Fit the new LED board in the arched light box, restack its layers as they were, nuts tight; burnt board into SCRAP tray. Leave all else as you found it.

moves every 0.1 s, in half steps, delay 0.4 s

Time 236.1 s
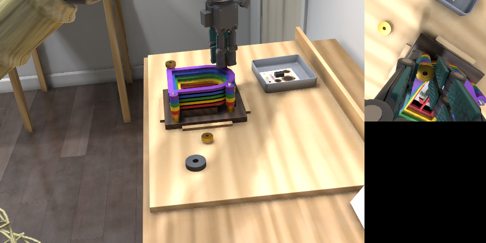C532 R522630525500600500523500403023e466541423

R498502500498620500500e458456552
R498502500498620500500
R498502500498622500500e452460562
R498502500498624500500
R498502500498618500500e451466570
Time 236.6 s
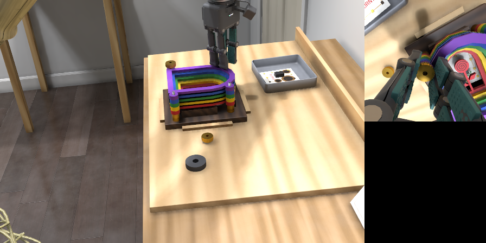C532 R522630525500600500425500433023e457530433

R498502500498580500500
R498502500498536500500
hold
hold
R498502498500504500517
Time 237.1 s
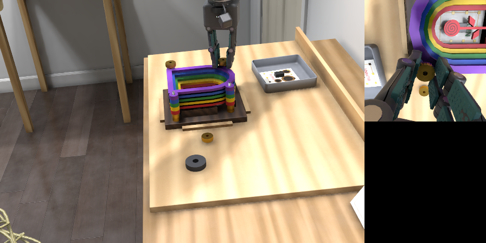C532 R522630525500600500405500531023e446520449

hold
hold
hold
hold
R498500500
